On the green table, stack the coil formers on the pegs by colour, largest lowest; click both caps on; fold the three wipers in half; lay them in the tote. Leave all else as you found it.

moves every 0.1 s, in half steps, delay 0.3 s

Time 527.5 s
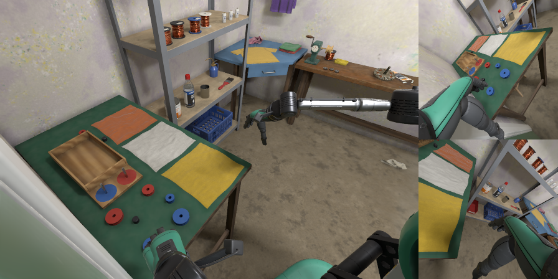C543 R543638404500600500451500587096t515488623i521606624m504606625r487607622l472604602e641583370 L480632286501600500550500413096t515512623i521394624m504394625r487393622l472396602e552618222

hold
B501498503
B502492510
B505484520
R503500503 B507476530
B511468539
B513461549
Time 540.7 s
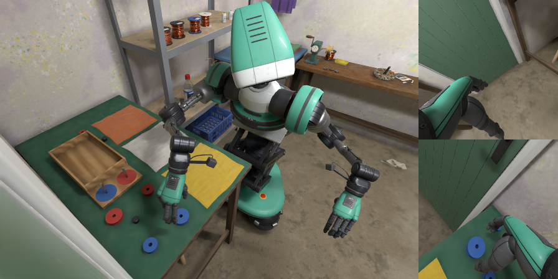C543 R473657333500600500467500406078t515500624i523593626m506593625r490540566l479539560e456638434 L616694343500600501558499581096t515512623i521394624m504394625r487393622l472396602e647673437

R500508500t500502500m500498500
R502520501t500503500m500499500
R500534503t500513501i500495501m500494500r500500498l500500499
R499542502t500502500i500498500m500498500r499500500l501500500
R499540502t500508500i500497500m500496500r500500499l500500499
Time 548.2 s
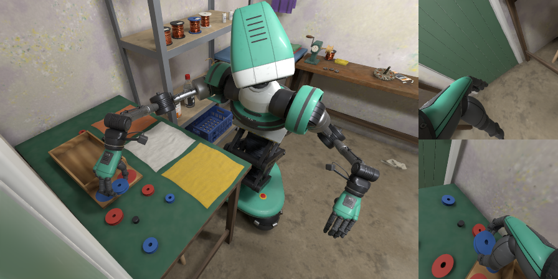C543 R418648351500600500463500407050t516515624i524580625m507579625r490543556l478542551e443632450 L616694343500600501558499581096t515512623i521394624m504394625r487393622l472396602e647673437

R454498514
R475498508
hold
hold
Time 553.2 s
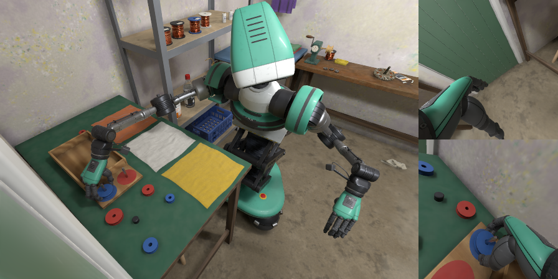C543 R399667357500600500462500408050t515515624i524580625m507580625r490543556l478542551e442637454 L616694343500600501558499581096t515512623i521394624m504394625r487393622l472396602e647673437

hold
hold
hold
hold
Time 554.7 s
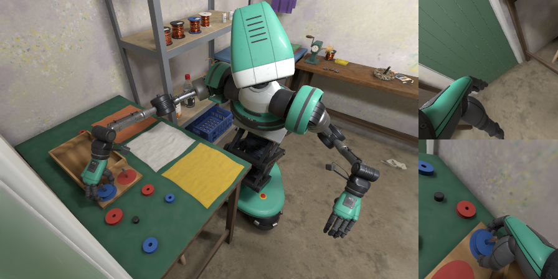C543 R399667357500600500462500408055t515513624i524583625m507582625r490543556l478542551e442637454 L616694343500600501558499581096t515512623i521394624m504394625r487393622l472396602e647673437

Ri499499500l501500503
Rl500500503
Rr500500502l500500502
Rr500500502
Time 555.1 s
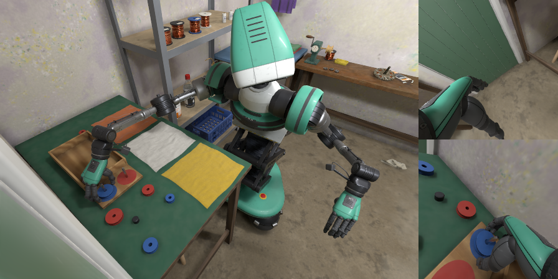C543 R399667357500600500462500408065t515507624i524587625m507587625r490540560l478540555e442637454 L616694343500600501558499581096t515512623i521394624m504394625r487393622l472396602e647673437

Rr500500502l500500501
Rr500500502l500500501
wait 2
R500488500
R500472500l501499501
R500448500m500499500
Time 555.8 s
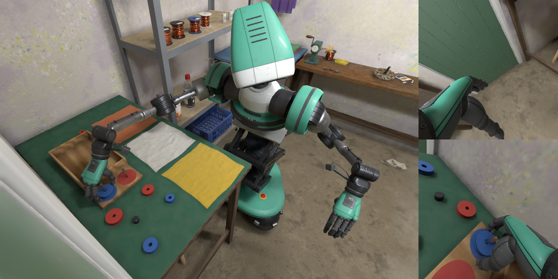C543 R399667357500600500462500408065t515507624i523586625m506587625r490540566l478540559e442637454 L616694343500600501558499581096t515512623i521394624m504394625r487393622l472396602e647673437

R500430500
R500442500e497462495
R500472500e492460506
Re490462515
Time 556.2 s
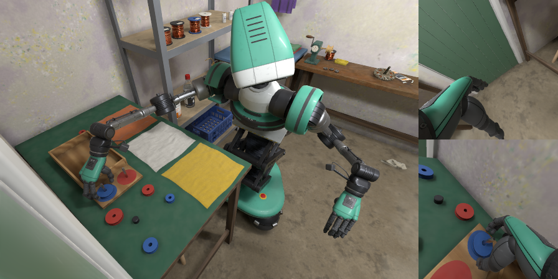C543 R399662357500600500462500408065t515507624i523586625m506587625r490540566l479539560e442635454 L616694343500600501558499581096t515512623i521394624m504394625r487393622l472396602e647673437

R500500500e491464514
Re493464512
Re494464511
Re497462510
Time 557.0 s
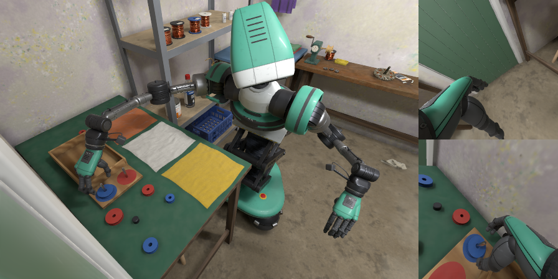C543 R399655357500600500462500408064t515507624i523586625m506586625r490540566l479539560e440620456 L616694343500600501558499581096t515512623i521394624m504394625r487393622l472396602e647673437

Re506460499
Re507464498
R501498498e509464495
Re512464495
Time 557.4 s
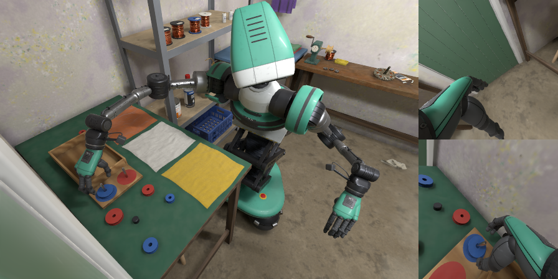C543 R399654357500600500462500408064t515507624i523586625m506586625r490540566l479539560e440612457 L616694343500600501558499581096t515512623i521394624m504394625r487393622l472396602e647673437

R501496498t500502500i500498500m500498500e512468492
R510480490t500506500l500500499
R525466479t500502500l500501500
R542470465l500501500
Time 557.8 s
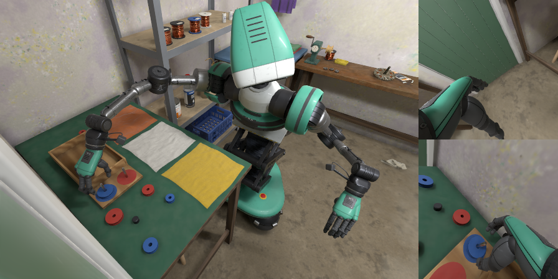C543 R399654357500600500462500408064t515507624i523586625m506586625r490540566l479539560e442605456 L616694343500600501558499581096t515512623i521394624m504394625r487393622l472396602e647673437

R554482454501498498500l500500501
R559492448l500499500
R560496446500498500500
R562504447e526494462
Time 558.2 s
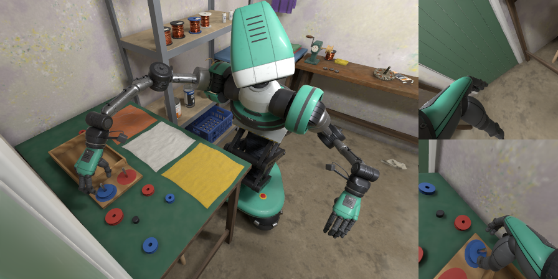C543 R403650353500600500462500408059t515510624i523584625m506584625r490540566l479540559e444601453 L616694343500600501558499581096t515512623i521394624m504394625r487393622l472396602e647673437

R560512449500498500500e529498459
R559516448e530506457
R559516448498498499500e530508457
R560518449
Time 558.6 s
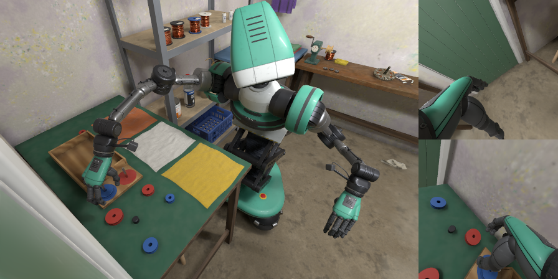C543 R416649342500600501463500407060t515509624i523584626m506584625r490540566l478539560e449600445 L616694343500600501558499581096t515512623i521394624m504394625r487393622l472396602e647673437

R558516449500498500500
R559514448
R560518449500498500500
R560518449
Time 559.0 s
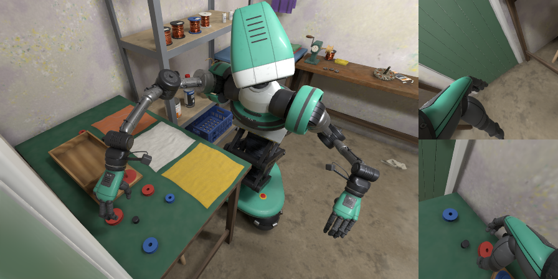C543 R428653331501600500464501407060t515509624i523584626m506584625r490540566l478539560e456602436 L616695343500600501558499581096t515512623i521394624m504394625r487393622l472396602e647673437

R558518449500498500500
R554524451499498502500
R548532454
R538534467e597566448
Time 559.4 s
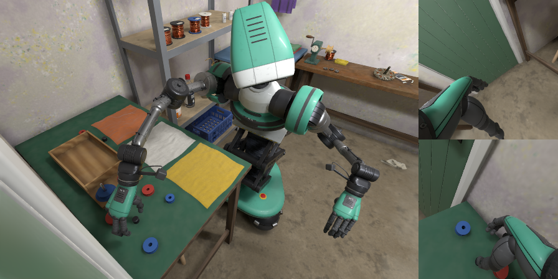C543 R440656321501600501465501406060t515509624i523584626m506584625r490540566l478539560e464607426 L616694343500600501558499581096t515512623i521394624m504394625r487393622l472396602e647673437

R529532480e560544472
R514518493e512514495
R501504498e490500502
Re497498500
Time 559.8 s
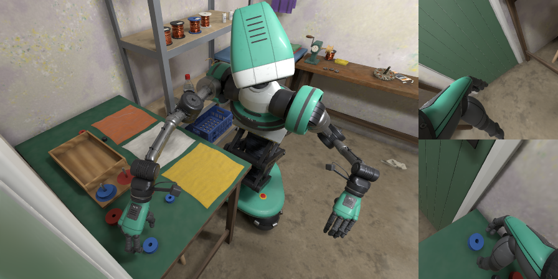C543 R450662311500600500466500406060t515509624i523584626m506584625r490540566l478539560e480617415 L616694343500600501558499581096t515512623i521394624m504394625r487393622l472396602e647673437

hold
hold
hold
hold
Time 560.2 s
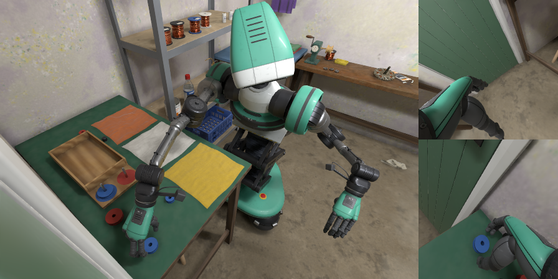C543 R452664310500600500466500406060t515509624i523584626m506584625r490540566l478539560e482619415 L616694343500600501558499581096t515512623i521394624m504394625r487393622l472396602e647673437

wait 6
R500500500
R500502500e490502502 L500502500
R500506500e483504504 L500504500
R499508502e476510506 L500506500e506498502
R500506500e478512505 L500504500e509496502
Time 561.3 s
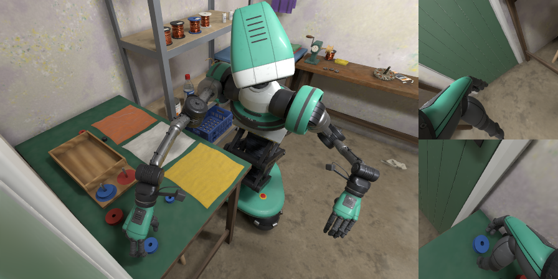C543 R452664310500600500466500406060t515509624i523584626m506584625r490540566l478539560e482619415 L616694343500600501558499581096t515512623i521394624m504394625r487393622l472396602e647673437

R500506500e478518505 L502506501e507498501
R500508500e479522503 L500508500e504504501
R500508500e479524503 L500510500e503506500
R502510501e482526503 L499510502e502506501
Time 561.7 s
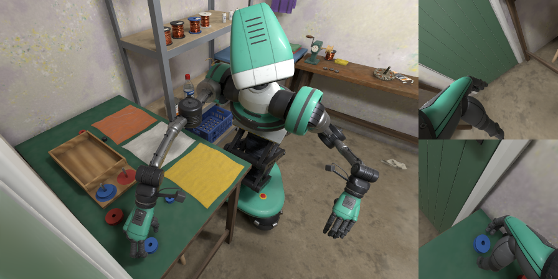C543 R452666310500600500466500406060t515509624i523584626m506584625r490540566l478539560e478621416 L616696343500600501558499581096t515512623i521394624m504394625r487393622l472396602e648673438

R500508500e486526501 L499508502e502506501
R500506500e489526501 L500506500e503504500
R499508502e490526500 L500506500e503504500
Re494522501 L500504500e503504500
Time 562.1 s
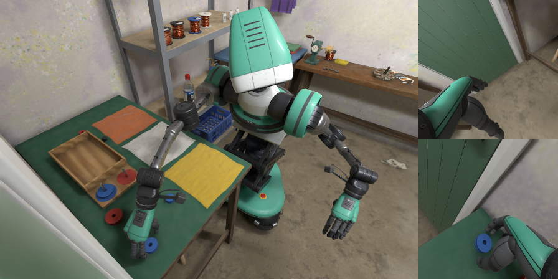C543 R452668310500600500466500406060t515509624i523584626m506584625r490540566l478539560e474625417 L616698343500600501558499581096t515512623i521394624m504394625r487393622l472396602e648674438

R500502503 L500504500e502502501
R502502501e503516497
R500500500e505514497
hold
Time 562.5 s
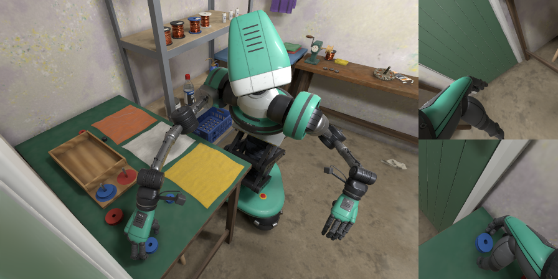C543 R452669310500600500466500406060t515509624i523584626m506584625r490540566l478539560e472631417 L616699343500600501558499581096t515512623i521394624m504394625r487393622l472396602e649675438

hold
hold
hold
hold
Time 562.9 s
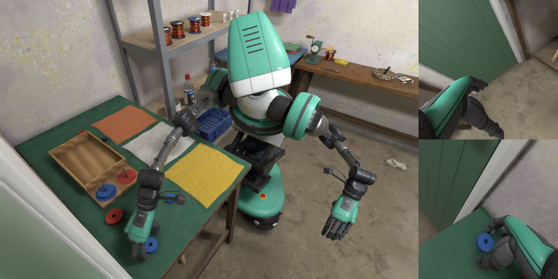C543 R452669310500600500466500406060t515509624i523584626m506584625r490540566l478539560e472633416 L616699343500600501558499581096t515512623i521394624m504394625r487393622l472396602e649675438

R497502497
R495504496
R497504495
R498504499
hold
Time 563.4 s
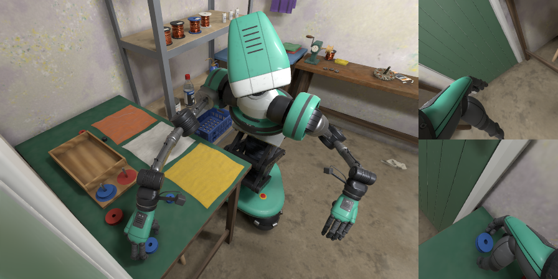C543 R451669310500600500466500406060t515509624i523584626m506584625r490540566l478539560e473633416 L616699343500600501558499581096t515512623i521394624m504394625r487393622l472396602e649675438

R499504502e496496502
R500504500e497492500
R500502500
R500504500
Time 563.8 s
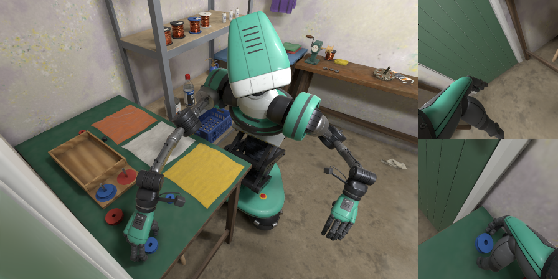C543 R451670310500600500466500406060t515509624i523584626m506584625r490540566l478539560e474632415 L616699343500600501558499581096t515512623i521394624m504394625r487393622l472396602e649675438

hold
R500500500
hold
hold
hold
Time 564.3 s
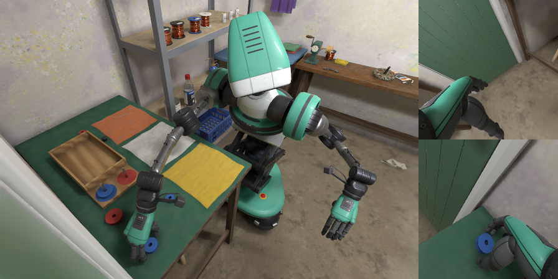C543 R451671309500600499466499406060t515509624i523584625m506584625r490540566l478539560e474631416 L616699343500600501558499581096t515512623i521394624m504394625r487393622l472396602e649675438

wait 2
R500498503
Rt500503500i500498500m500498500
Rt500509500i500492500m500492500
Rt500512500i500488500m500488500
Rt500511500i500488500m500488500
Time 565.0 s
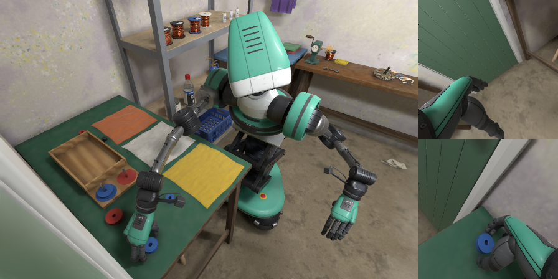C543 R451671309500600500466500406060t515509624i523584625m506584625r490540566l478539560e474631416 L616699343500600501558499581096t515512623i521394624m504394625r487393622l472396602e649675438

Rt500501500i500499500m500499500
Rt501509499i500497499m500499499r500500498l500501499
Rt501518496i499493498m500495498r500500497l501500497
Rt502521495i499489498m500491497r500500497l501501497
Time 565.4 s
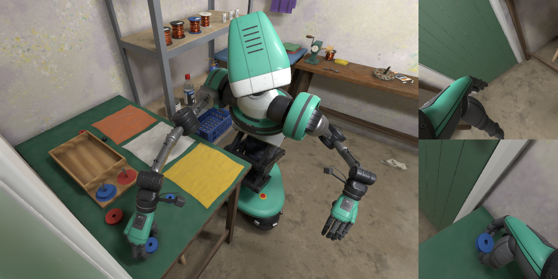C543 R451671310500600500466500406040t515519625i524575626m506573625r490540566l478539560e473631416 L616699343500600501558499581096t515512623i521394624m504394625r487393622l472396602e649675438

Rr500500497
Rt502521495i499485497m500488497r500500497l501500498
Rt501517496i499487498m500490498r500500497l500500498
Rt501514497i499489498m500492498r500500497l500500498
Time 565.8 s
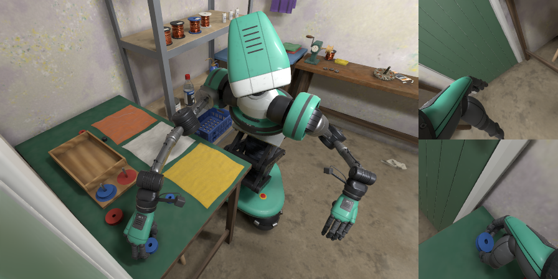C543 R451671310500600500466500406038t515522624i524575625m506574625r490540563l479539557e473631416 L616699343500600501558499581096t515512623i521394624m504394625r487393622l472396602e649675438

Rt501515497r500501497l500500498
Ri499491498m499493498l500501498
Rr500501498l500501498
R500496500
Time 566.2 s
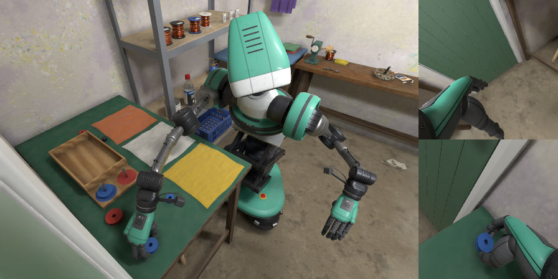C543 R451671310500600500466500406038t515520624i524574625m507572625r490540560l479540554e473631416 L616699343500600501558499581096t515512623i521394624m504394625r487393622l472396602e649675438

R502484501
R499468504r499501499l500501499e491480505
R486456517
R471452528t502517496i498490498m500493498r500501499
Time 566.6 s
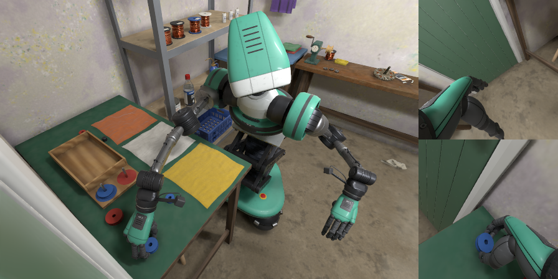C543 R451670310500600500466500406038t515520624i524574625m506572625r490541557l478541552e473631416 L616699343500600501558499581096t515512623i521394624m504394625r487393622l472396602e649675438

R457456540t502516496r500501499
R452460543t502516497
R447462545t501516497
R447462545500502500500
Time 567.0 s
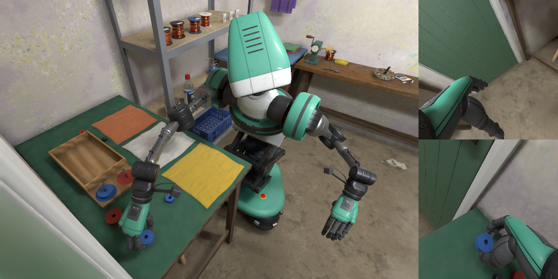C543 R448662313500600500466500406038t515520624i524574625m506572625r490542556l478542551e468628419 L616699343500600501558499581096t515512623i521394624m504394625r487393622l472396602e649675438

R447462545
R446464546
R445472548
R444482549501502498500
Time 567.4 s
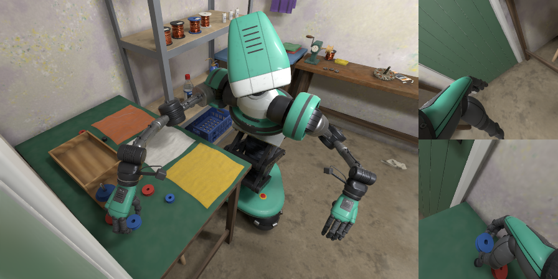C543 R437654322500600499465499406038t516520624i523574625m506572625r490543556l478542551e458628426 L616699343500600501558499581096t515512623i521394624m504394625r487393622l472396602e649675438

R444492552
R443496554
R443498554500502500500
R443498554
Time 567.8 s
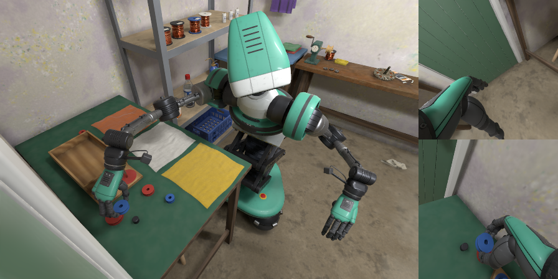C543 R426649332500600500464500407038t515520624i523574625m506572625r490543556l478542551e451627433 L616699343500600501558499581096t515512623i521394624m504394625r487393622l472396602e649675438

R444496552502502501500
R441496552e478496539
R441496552500502500500
R442496551
